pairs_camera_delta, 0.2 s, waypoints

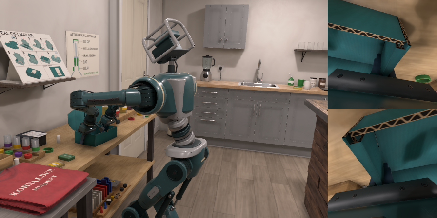R -406 156 1906, -37 87 33, -40 17 -90, 9. L -487 197 1699, -37 87 33, -40 17 -90, 9. Base. Camera 574, 4 -98 -20

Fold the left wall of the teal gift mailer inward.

R: position x=+0 y=+0 z=+0 grip=-9 | L: position x=+1 y=-1 z=+1 rotation rx=+0.2 ry=+0.4 rz=-0.3 grip=-9 | base forward=+0 left=+0 turn_left=+0.0
